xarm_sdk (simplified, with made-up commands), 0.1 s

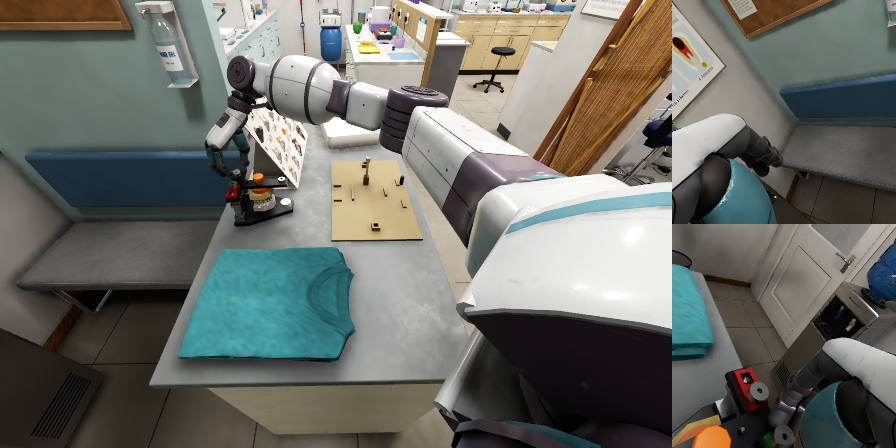R 829 -328 141, 0 -1 -100, 10 99 -1, 18, tips 21 38 154, 34 74 155, 9 78 154. L 721 175 467, 1 0 -100, -100 0 -1, 119, tips 22 14 152, 30 -130 154, 6 -130 154. Base. Head -47 45. Camera 167 -59 572, 48 -51 -71, -73 -68 0
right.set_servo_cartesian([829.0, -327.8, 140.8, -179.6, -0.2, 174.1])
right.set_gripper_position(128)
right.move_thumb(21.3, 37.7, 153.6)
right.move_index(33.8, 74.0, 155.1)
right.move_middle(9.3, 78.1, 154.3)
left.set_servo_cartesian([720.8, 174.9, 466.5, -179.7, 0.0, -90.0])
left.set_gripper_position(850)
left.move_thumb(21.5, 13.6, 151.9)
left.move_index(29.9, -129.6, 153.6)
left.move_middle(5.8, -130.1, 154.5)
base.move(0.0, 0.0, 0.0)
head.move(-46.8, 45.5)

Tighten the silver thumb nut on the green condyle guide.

right.set_servo_cartesian([829.2, -328.1, 140.3, -179.6, -0.3, 174.1])
right.set_gripper_position(7)
right.move_thumb(22.3, 44.7, 151.5)
right.move_index(32.8, 71.0, 154.1)
right.move_middle(8.3, 73.1, 153.3)
left.set_servo_cartesian([721.0, 174.8, 466.5, -179.7, 0.0, -90.0])
